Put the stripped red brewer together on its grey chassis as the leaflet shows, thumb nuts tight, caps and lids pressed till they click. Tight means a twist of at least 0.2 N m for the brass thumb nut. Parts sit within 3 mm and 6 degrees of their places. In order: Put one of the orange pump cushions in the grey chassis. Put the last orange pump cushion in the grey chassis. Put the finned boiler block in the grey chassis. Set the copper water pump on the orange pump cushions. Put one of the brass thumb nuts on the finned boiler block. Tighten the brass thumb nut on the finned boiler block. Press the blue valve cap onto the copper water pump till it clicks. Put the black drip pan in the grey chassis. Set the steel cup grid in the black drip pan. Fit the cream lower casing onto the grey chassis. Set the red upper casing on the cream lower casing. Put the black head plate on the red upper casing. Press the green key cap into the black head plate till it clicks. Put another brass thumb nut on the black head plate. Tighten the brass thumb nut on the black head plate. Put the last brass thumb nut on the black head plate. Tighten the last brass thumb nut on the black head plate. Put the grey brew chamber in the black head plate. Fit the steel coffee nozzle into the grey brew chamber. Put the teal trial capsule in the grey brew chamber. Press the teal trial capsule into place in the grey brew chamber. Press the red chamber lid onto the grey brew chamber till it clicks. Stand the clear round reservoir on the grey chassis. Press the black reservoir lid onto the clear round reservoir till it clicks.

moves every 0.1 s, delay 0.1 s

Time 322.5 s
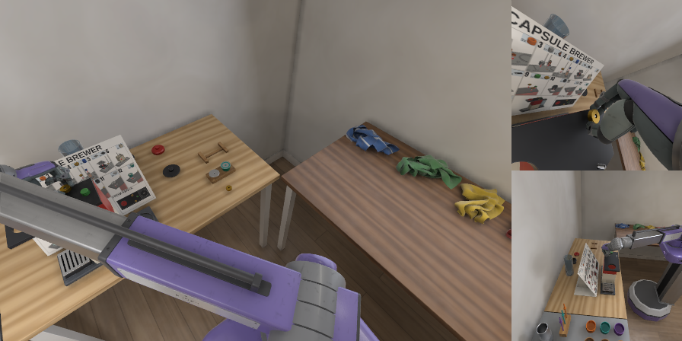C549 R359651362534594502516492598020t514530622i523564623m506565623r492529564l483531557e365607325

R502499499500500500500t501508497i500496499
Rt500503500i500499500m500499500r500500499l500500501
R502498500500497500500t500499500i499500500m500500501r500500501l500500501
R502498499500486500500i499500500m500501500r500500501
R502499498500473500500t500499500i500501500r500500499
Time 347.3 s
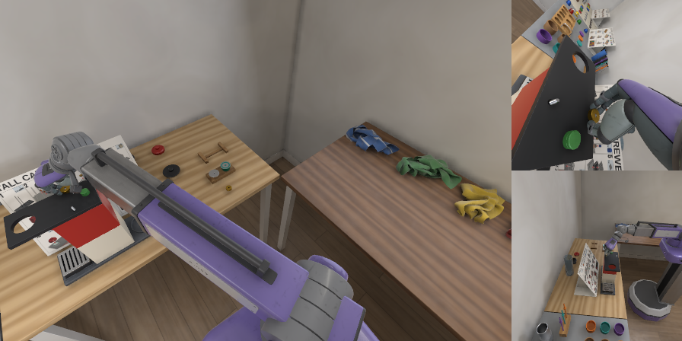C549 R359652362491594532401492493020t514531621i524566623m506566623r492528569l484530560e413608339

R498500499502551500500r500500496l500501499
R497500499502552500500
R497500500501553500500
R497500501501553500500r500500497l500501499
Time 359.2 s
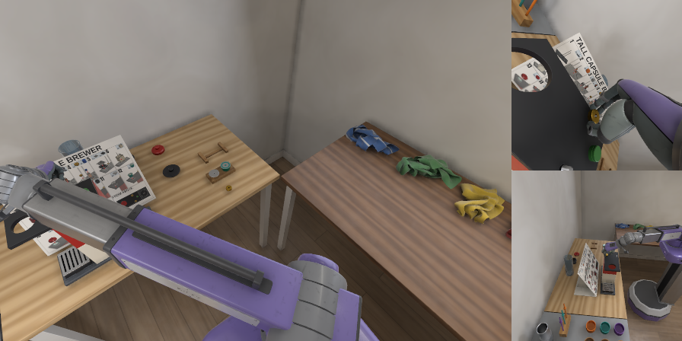C549 R359652361517594531426492567021t514531621i524566623m506567623r492531578l482532569e397608321

R501500501500501501500t505529485i498485495m499482492r500499496l502499496
R501499501500504501500t505529486i497484496m499481492r500499496l502500496
R500499501500508500500r500499496l501499496
R500499501500513500500t505526488i498487496m500483493r500499496l501499496
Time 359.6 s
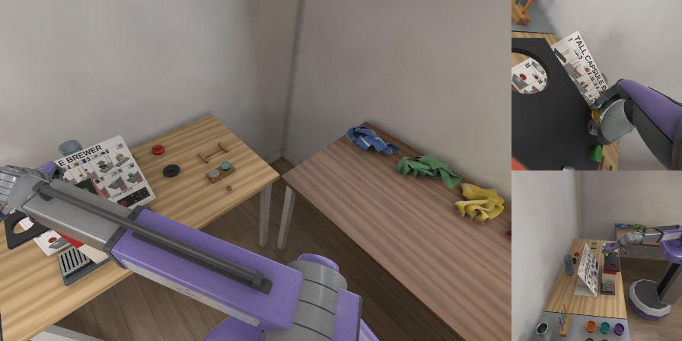C549 R359652361519594529430492571018t513532620i523564622m506566622r492530572l484531563e395608321

R500499501500516500500t506529487i498486496m500482493r500499496l500499496
R500499501500517500500t506528487i498488496m499483493r500499496
R500500501500517500500t506523490i498491497m499486494r500499496l500500498
R501500501500517500500t506521491i498492498m499487495r500500496l501501498
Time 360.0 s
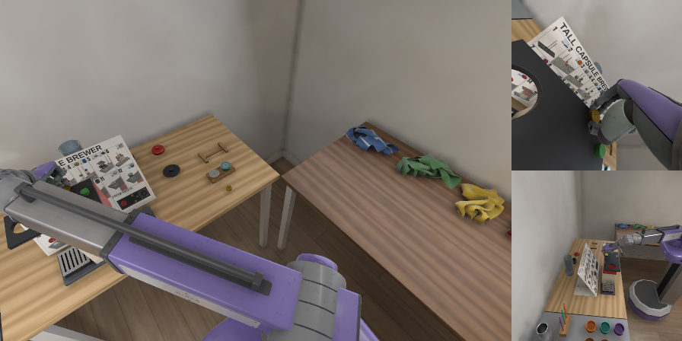C549 R359652361524594525447492584018t513532621i524564622m506566623r492529569l483530559e390608320

R501499502500517500500t507525489i498490497m499485494r500500496
R501499502500517499500t507528487i498487497m499483493l500501499
R500500502500516499500t507531485i498485496m499481492r500500497
R501500501500510500500
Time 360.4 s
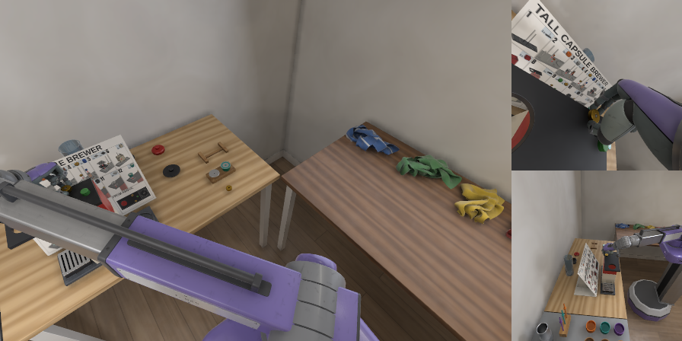C549 R359652362530594517471492595018t513532621i524564622m506565623r492528565l483531556e379608320

hold
R502500500500501500500t508531484m500483492
hold
Rt506524490i497489497m500487495
Rt502508497i499496499m500495498r500500499
Rt500499500i501500500m499500500r500500501
Ri501500500m500501500r499500500
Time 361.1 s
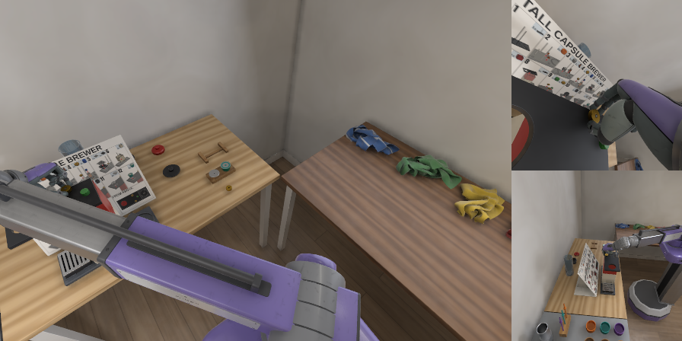C549 R359652362530594516475492596018t513531621i524564622m505566623r492528564l483531556e378608320

R502500500500499500500i500501500r500500499
R501500500t500499500i499501500m500501500r500500499
R501500500500497500500t500497500i499503500m500503500
R502500500500487500500t501493501i499506500m500505500r500500503l500499504
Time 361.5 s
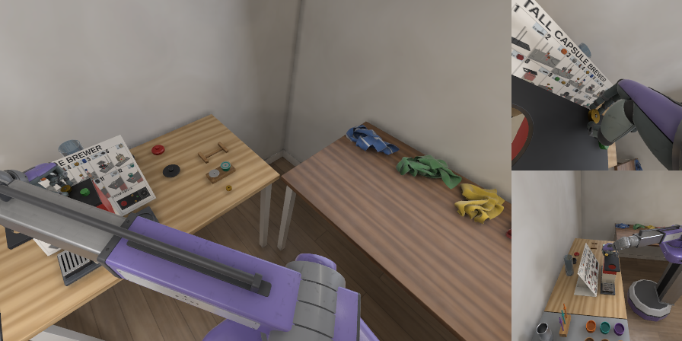C549 R358652362530594516474492596022t512529621i525566623m505567623r492528565l483531557e378608320

R503499499500475500500t502493501m501503500r500501506l499500505
R504500498500462500500t503493502l500499507
R505500498501457501500t503494502i500500501l500501508
R505500499501470501500t501493502i500499500r499501504l500501504
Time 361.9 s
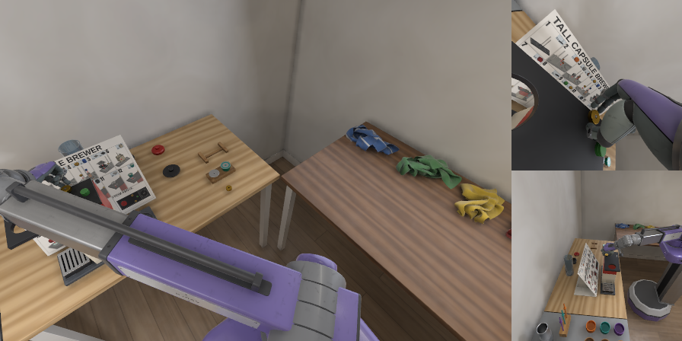C549 R358652362524594525444493582030t515526621i524571623m506571623r492529570l482531562e389608320

Rt500493502l500501503
Rr499501503l500501502
Ri500501500r500501503l500501502
Rt500497501i500500501m501498500r500501503l500501504
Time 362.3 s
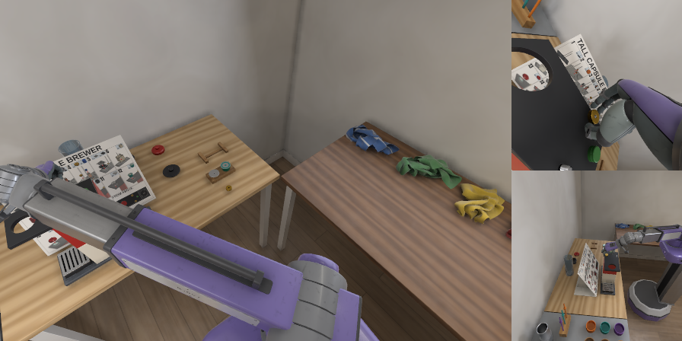C549 R359651361517594531424492565031t516525621i524570623m506571623r491530575l482531567e397608322

Rt500503501i500496500m501494500
Rt499507501i500492500m500491500
Rt500510501i500492500m500497500
Rt500505500i500494499m500500499
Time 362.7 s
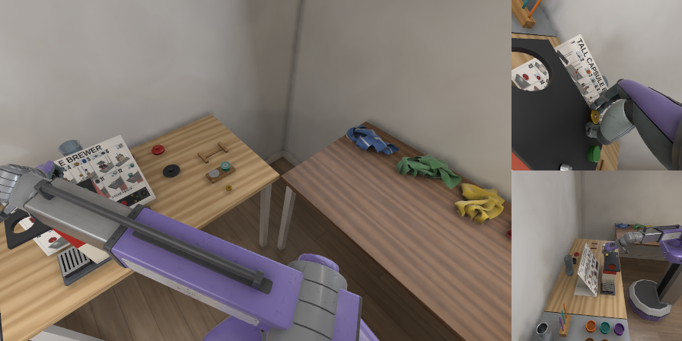C549 R359651361517594531424492565022t514530622i524565623m506567624r491531578l482532570e397608322

Rt501501499i499498499m500496498
R502502501500501501500t502514494i498491498m499487496r500499498l501500499
Rt504527488i497484496m499481493r500499496l501499496
R502501501500501500500t506535483i497479494m499478491l502499496
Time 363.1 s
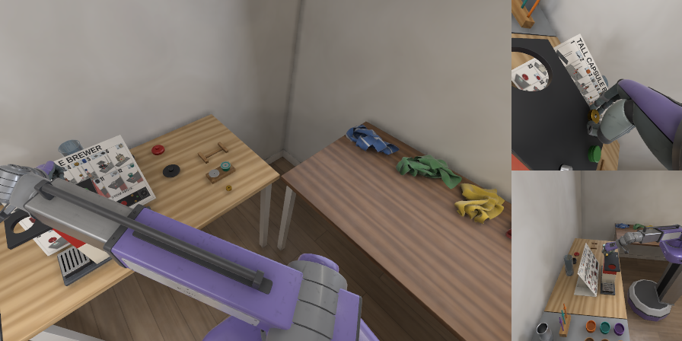C549 R359652361516594531425492566018t513531621i524564623m506566623r491531576l482532568e398608322

R501500501500504500500r500499496l502500496
R501500501500508500500r500499496l502500496
R501500501500512500500t507534482r500499496l501499496
R501500501500515500500r500499496l501499496
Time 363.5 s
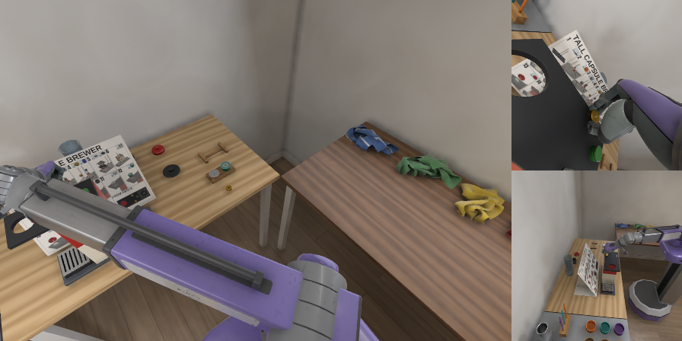C549 R359652361520594529432492573017t513531622i525562623m507565623r492530572l484531562e394608321

R501500501500517500500i496482494r500499496l500499496
R501500501500518500500r500499496
R501500501500518500500t508533483i496483494r500499496l500500498
R501500502500518499500t509532484i497483495m498480491r500500496l500501499
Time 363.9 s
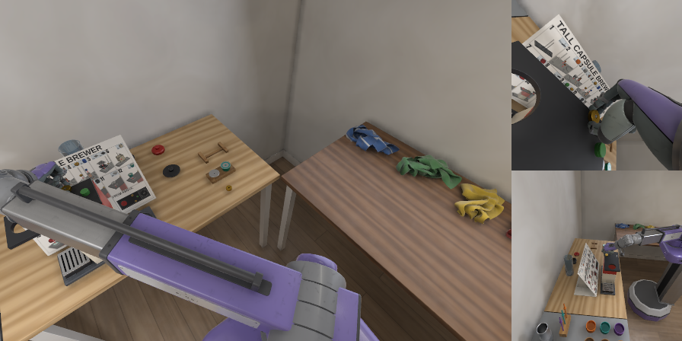C549 R358652362525594523453491588017t512531622i524562623m507566623r492528568l483530558e386608320

R501500502500518499500
R502500501500517500500
R502500501500511500500t509531484i496484495m498481491r500500497l501500500
Rt509530486i496485496m498482492
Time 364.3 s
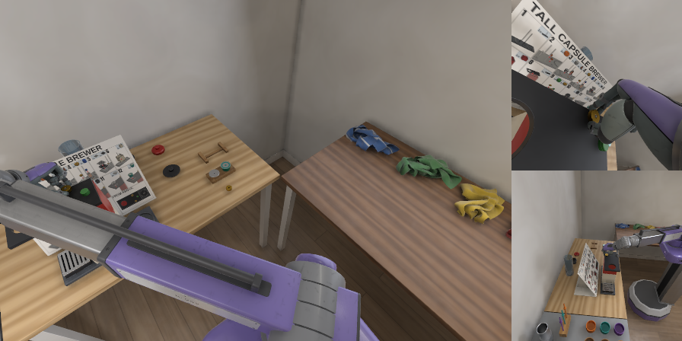C549 R358652362530594517472491596017t512531622i525562623m507565623r492528566l483531557e379608320

Rt509528487i496486496m499483493
hold
Rt507521491i498490497m500488495
Rt503508498i500497499m499496499r500500499
R503500500500500500500t500501500i500501500m499500500r500500501l500500501
Rt500499500m499501500r499500500l500500501
Ri500501500r500500499l501500500
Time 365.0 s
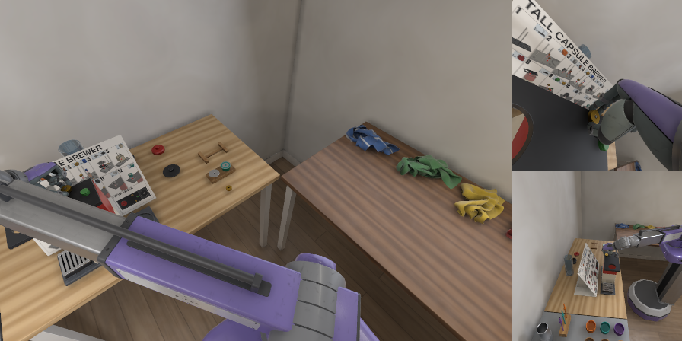C549 R358652362530594517472491596020t512529622i525563623m506566624r492528566l483531557e379608320

R502500500500500500500m500501500r500500499l500500499
R502500500500497500500t500497500i500502500m500503500
R502500499500487500500t501493500i499507500m500506500r500500503l500499503
R503500499500475500500t503492500i499509499m500505499r500500505l500500509
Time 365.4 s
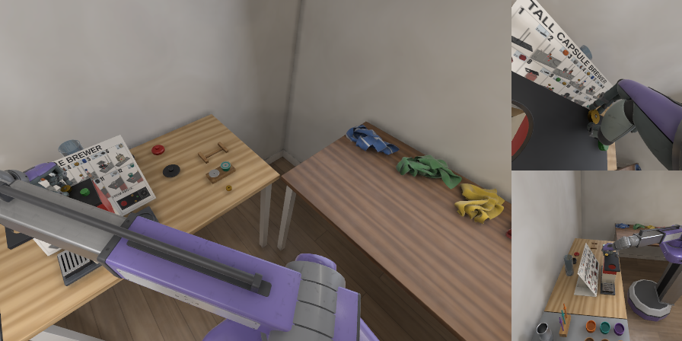C549 R358652362529594519465492593026t512528621i525567623m506570624r492528566l483530556e381608320

R504500498500462500500i499506499m500502499r499502508l500500507
R505500498500457500500t503493501i500501500m500499500r499502506l499502510
R505500499501471501500r500501503
Rt501494502r500501503
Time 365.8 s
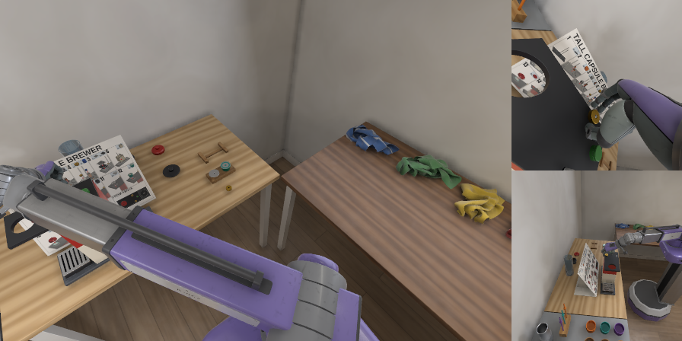C549 R359652361517594531424492565033t516524621i524572623m506572623r492530575l482531567e397608322

R501501501500498501500r500501503
Rl500501502
R502501501t501496502
Rt500497502i499497500m501497500
Rt500502501i499493500m501494500
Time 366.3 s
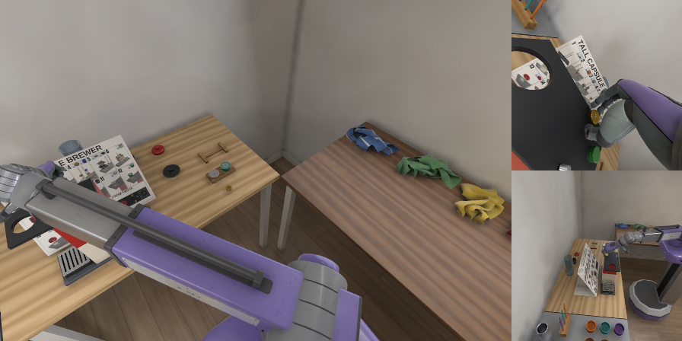C549 R359651361516594531423492564032t516524622i524571623m506571623r492531578l482532570e398608322

Rt500506500m500494500
Rt500509500i500493499m500498499
Rt500504500i500497500m500497499
Rt501507497i499493498m500493497r500500498l501500499
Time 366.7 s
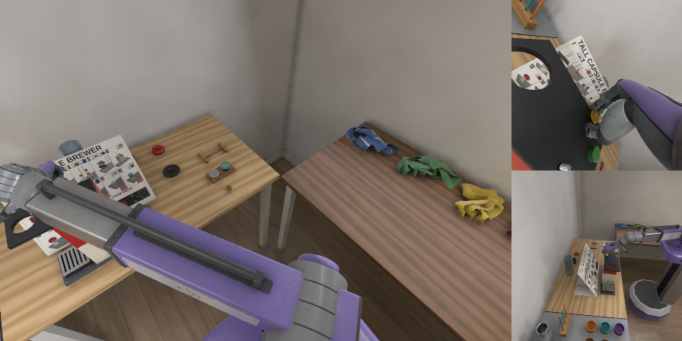C549 R359651361516594531423492564022t515529622i524565623m506568623r492531578l482532570e398608322

R502501501500501500500t503519492i498486497m499486495r500499496l501499497
Rt505531485i497480494m499480492r500499496l502499496
R502500500500502501500t505531485i497480494m499481492r500499496l502499496
R502500500500504501500t505532484i497479493m499480491r500499496l502500496
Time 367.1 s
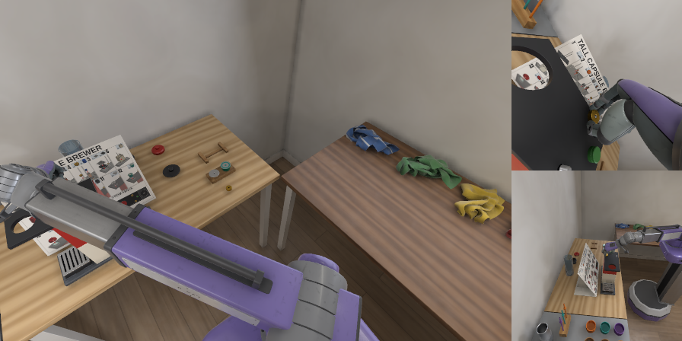C549 R359652361516594531424492564018t514531621i524563623m507565623r492530575l483531566e398608322

R502500500500508500500r500499496l501499496
R501500501500512500500r500499496l501499496
R501500501500516500500t507532484r500499496l500499496
R501500501500517499500i496481494r500499496
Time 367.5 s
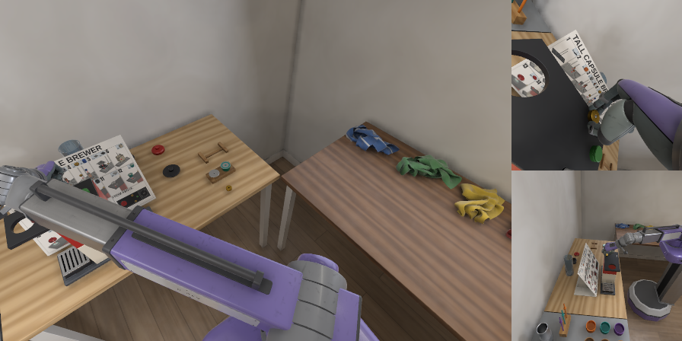C549 R359652362519594529433491574018t512531621i525562623m508565623r492529570l484530561e393608320

R501500501500518499500i496482494r500499496
R502500501500518500500t508532483r500500496l501501498
R503500501500518500500t508530485i496485495m497480491
R503500502500518499500t509528487i496487496m497481492r500500497l500501499
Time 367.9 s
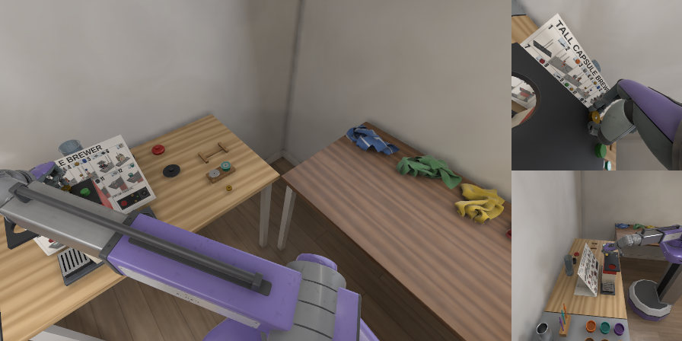C549 R358652361526594523454491588016t512531621i525559622m508566623r492528566l484530558e385608319

R503500502500517499500t509527488r500500497
R504500501500511500500t509530486i497484495m499480491
Rt508529486i497485495
R505500501500502499500t508527488i497486496m500481492
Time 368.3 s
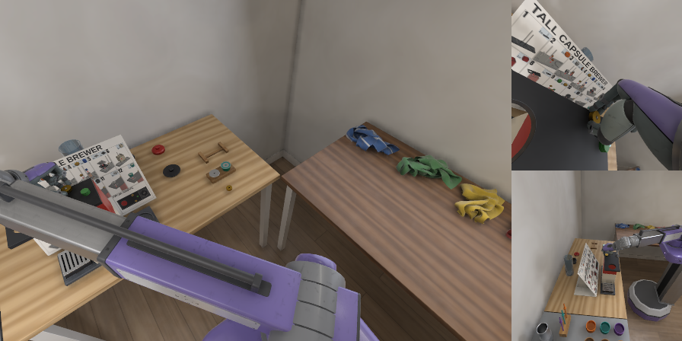C549 R358652362529594518470491595016t514531621i525560622m504566623r492528564l483531556e380608320

Rt507525489i496486496m502483493
hold
R504500500t505519493i497490497m500487495
Rt502507498i499496499m499495498r500500499
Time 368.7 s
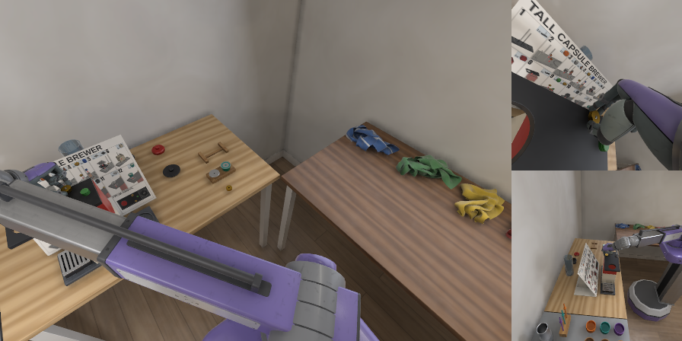C549 R358652362530594517471492595017t514530621i524561623m506565623r492528564l483531556e379608320

R504500499t500500499i501500500m499500500r500500501
R504500499500500500500t500499500m499501500r499500500
Ri499500500r500500499
Rt500499500i499500500m500500499r500500499
R503500500500499500500t500497500i499502500m500502499
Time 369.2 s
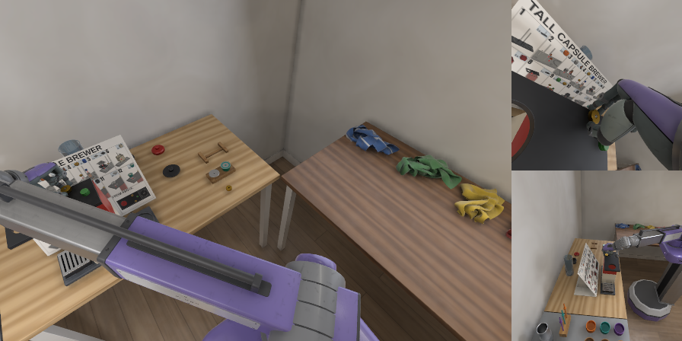C549 R358652361530594517471492595021t514529621i526564623m504567624r492528565l483531557e379608320

Rt501493500i499508500m501507499r500500503l500500504
R502500499500497500500t501492501i499512500r500499505l500500505
R502500499500488500500t502492501i498507499m501503500r499502508l500501509
R503500498500475500500t502493502i499501499m501499500r499501506l500500505
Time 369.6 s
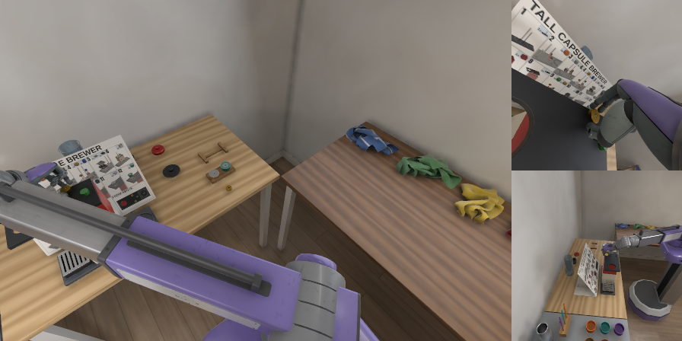C549 R358652361529594519467492594032t514526620i525573623m505574623r492528569l483531561e382608320

R504500498500462500500i499497500m501498500l500500506
R505500498501458501500m501498500r500501503l500500505
R505501500501471501500t500494502r500502504l500501505
R503501501t500495502r500501502l500501502
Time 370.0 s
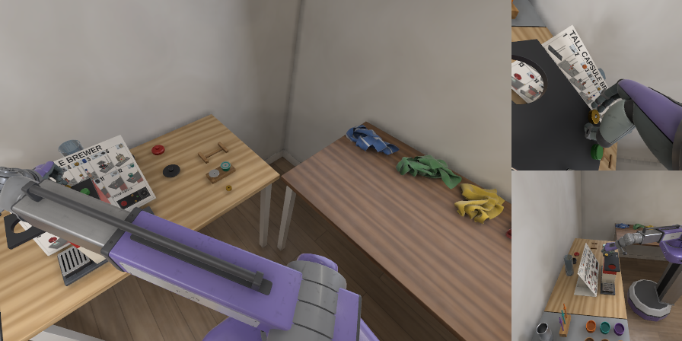C549 R359652361519594530429492570033t516524621i523572623m506572623r492530575l482531567e395608321

Rt500495502r500501501l500501502
hold
Rt500499501i500498500m500499500
Rt500504500i500494500m500495500
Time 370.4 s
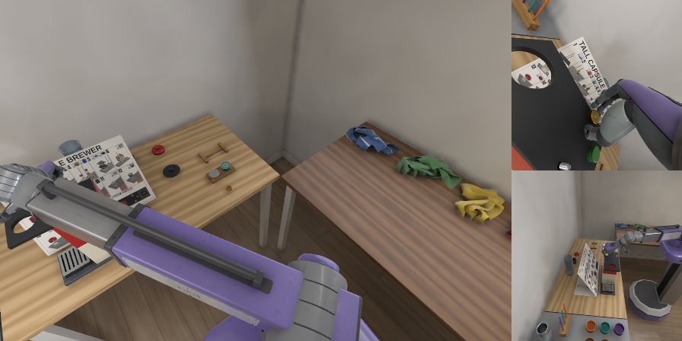C549 R359651361516594532422492562033t515523622i523571623m506571623r492531578l482532570e398608322

Rt500508500i500491500m500492500
Rt500511500i500494500m500496501
R502502501500501501500t500503499i500497499m500498499
Rt502511496i499492498m499493497r500499497l501500499
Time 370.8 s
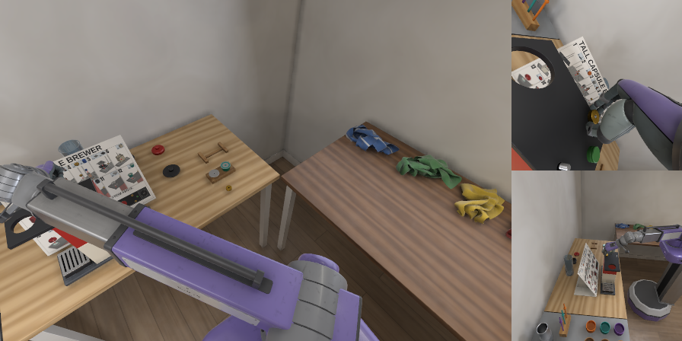C549 R359651361515594531422492563022t514530622i524565623m507568624r492531578l482532570e399608322

Rt504522490i498485496m499486494r500499496l501499496
Rt505530485i497480494m499481492r500499496l502499496
R502500500500501500500r500499496l502499496
R502500501500504500500t505530485i497479493m499480491r500499496l501500496
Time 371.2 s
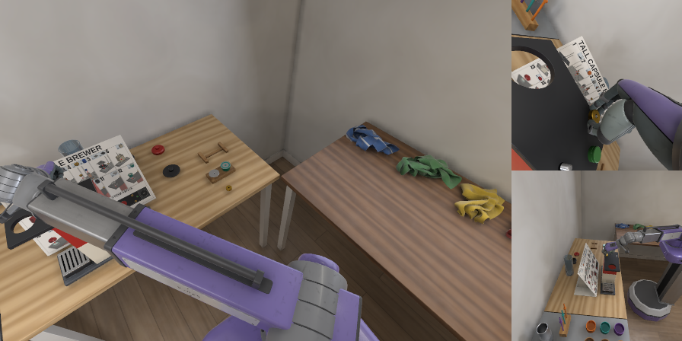C549 R359652361515594531423491563018t515532620i524564623m506567623r492530575l483531566e399608322

R501500501500508500500r500499496l501499496
R501500501500513500500r500499496l501499496
R501500501500516500500m501481492r500499496l501500497
R501500501500517499500r500499496
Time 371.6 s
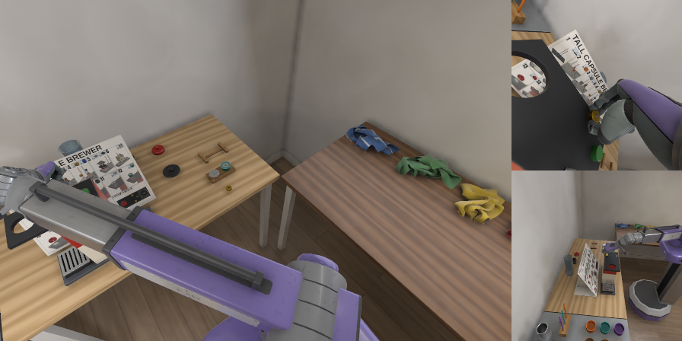C549 R359652361520594528434491575017t513532621i525563623m505566622r492529570l484530560e394608320

R501500501500518499500r500499496l500501498
R501500501500518500500
R501500501500518500500t509531484i496481494r500500496l500500498
R502500501500518499500
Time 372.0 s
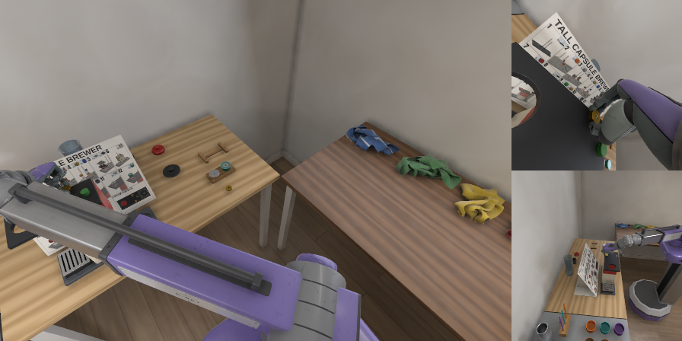C549 R358652361525594523452491587017t509532621i525561622m508566623r492528567l484531558e388608319

R502500501500517499500t513532484i496483495
R503500501499511500500
Rt514530485i495485495r500501498
R504500500500502499500t514526488i496488497m497484494
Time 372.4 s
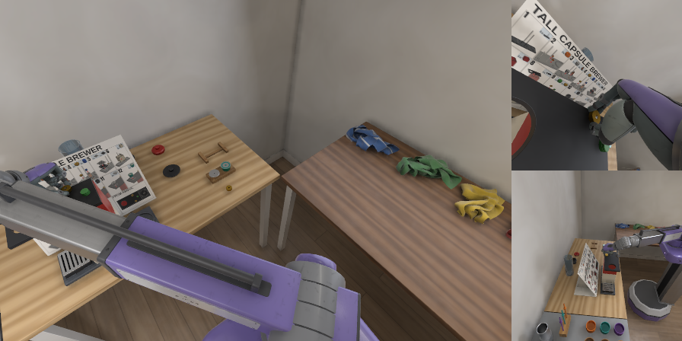C549 R358652361529594518469491595016t509531621i525559622m508566623r492528565l483531556e380608320

Rt510522490i497491497m497486494
Rt508520491m498485494
Rt506515494i498493498m500489496
Rt502505499i499498500m500496499r500500499
Rt499500500i499500500m500501500r500499500
Rt500499500i499500500r499500500
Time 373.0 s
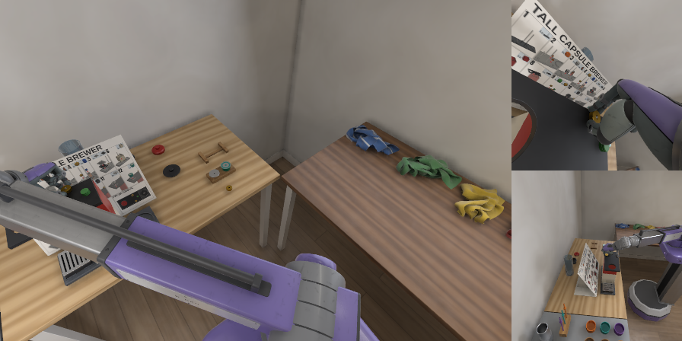C549 R358652361530594518469492595018t515531621i525560622m506568623r493529564l483531556e380608320

R505500501t500499500i499500500m500501500r500501500
R504499501t500499500r500501500
R504498501t500497500i499502500m500502499
R504497501t500493500i500508500m500506499r500500503l500500502
R504495501t500490501i500514500m500508500r499501507l499500508
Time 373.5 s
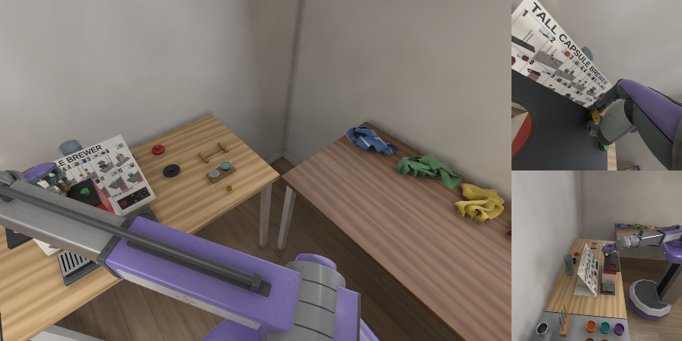C549 R358652361530594518469492595022t515529621i525563623m506570623r493529565l483530556e380608320

R506486501t500490501i499516498m500510500l499500507
R510478504499500501500t500490501i499512499m500510500l499501509
R524478511499500502500i499505500r500501503
R539484519498499503500m500502500r500501503l500502505
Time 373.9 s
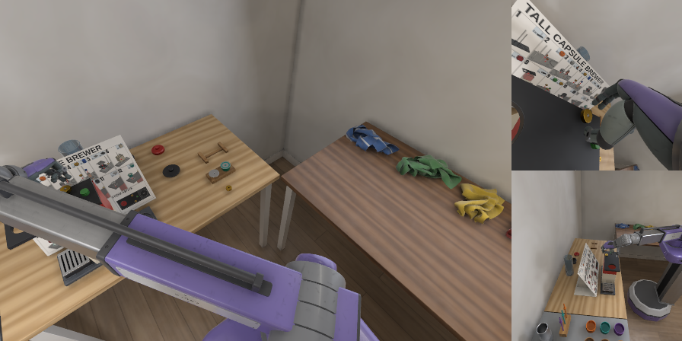C549 R362645363529594517470492595050t514517622i524581622m506583623r492530572l482531566e385602322

R548495523498499504500m500499500r499501503l501501502
R551506524498499504500m500498500r499500503l501501502
R550517524498499503500m500497500l500501502
R547524523498499503500
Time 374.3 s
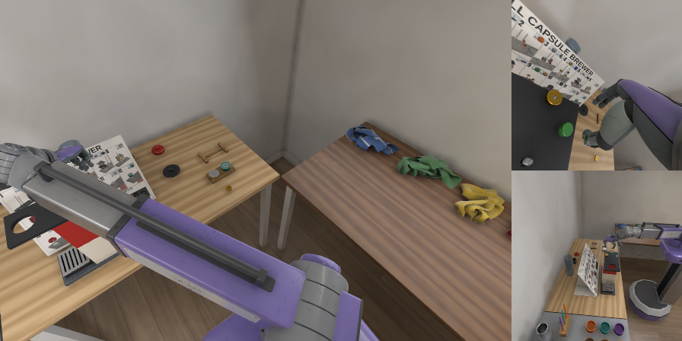C549 R381645372524596515469493595053t514514622i523581623m506583623r491531577l482532569e407603331

R545528522498499503500r500500501
R545529521498499504500l501500501
R545530521498499503500
R545530521498499503500
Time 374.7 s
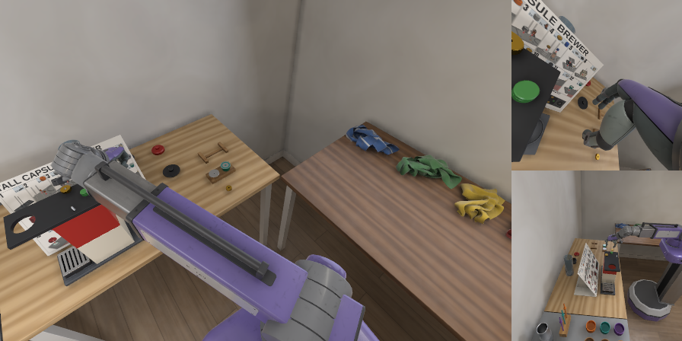C549 R397656380519597512467495594052t514514622i523581623m506581623r491531578l481532570e422611336

R544530521498499503500
R544530522498500504500
R544530522499500504500
R544530521499499503500
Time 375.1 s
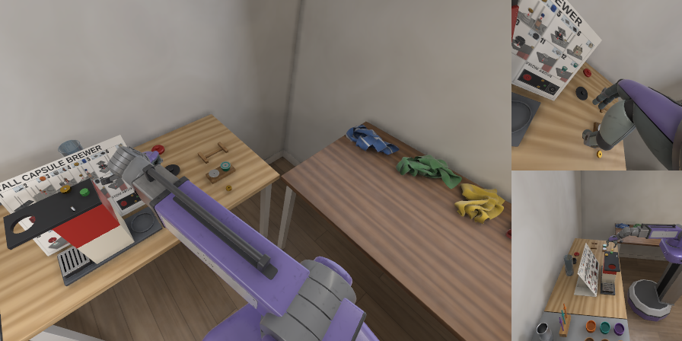C549 R416670389514599509466496594052t514514622i523581623m506581623r491531579l482532570e441621344

R544531521498499503500
R544530521498499503500
R544530521498499503500
R544530521498499503500
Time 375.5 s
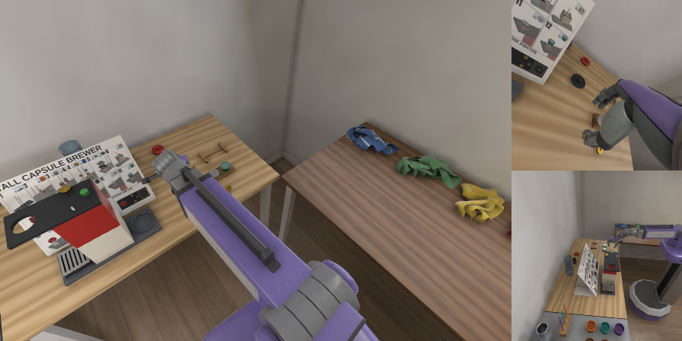C549 R436685399509599506465497594052t514514622i523581623m506581623r491531579l482532570e463634353

R544530521498499503500
R544530521499499503500
R544531521498500503500
R544530521498500503500
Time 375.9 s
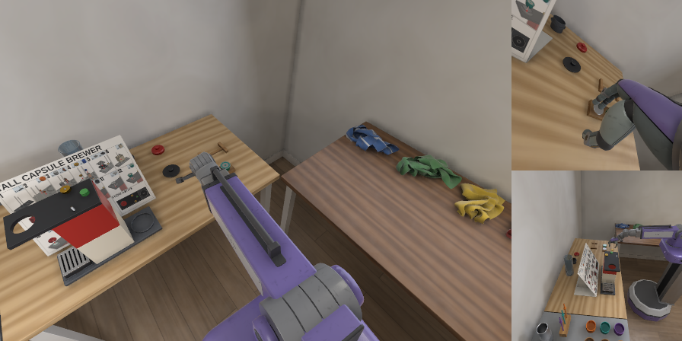C549 R454699408504600503463498593052t514514622i523581623m506581623r491531579l482532570e480645362

R541529520498499503500
R536527518499499502500
R525524512
R514520506500500500500
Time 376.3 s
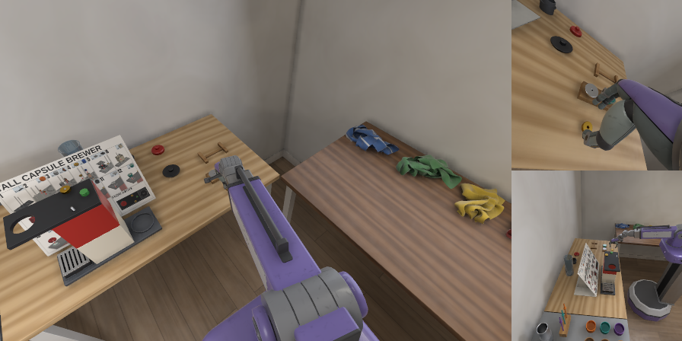C549 R469710415500600500462500593052t514514622i523581623m506581623r491531579l482532570e491653368

R505512502
hold
hold
hold
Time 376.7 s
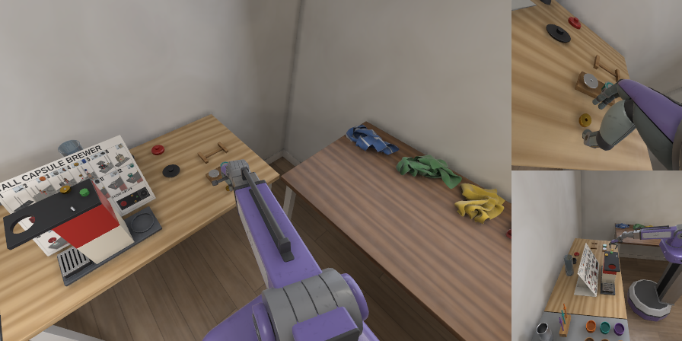C549 R472716417500600500462500593052t514514622i523581623m506581623r491531579l482532570e494658370

hold
hold
R500500499
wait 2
R500499500
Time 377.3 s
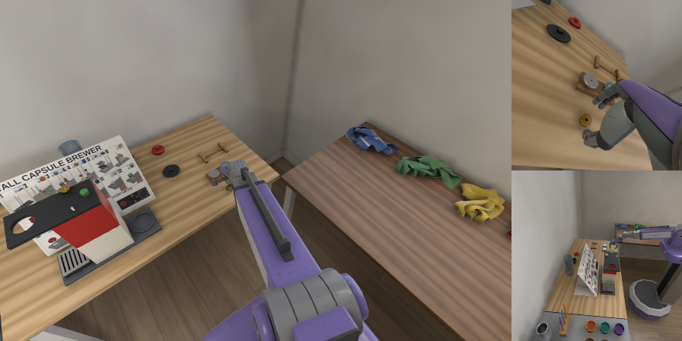C549 R472716417500600500462500593052t514514622i523581623m506581623r491531579l482532570e494658370

hold
R500501500t501501500i500499500m500498500
R500508499t501505500i500496500m500495500
R500515499499500500500t500508500i500492500m500492500
R501515499t500510500i500490500m500490500
R501512500i500489500m500489500
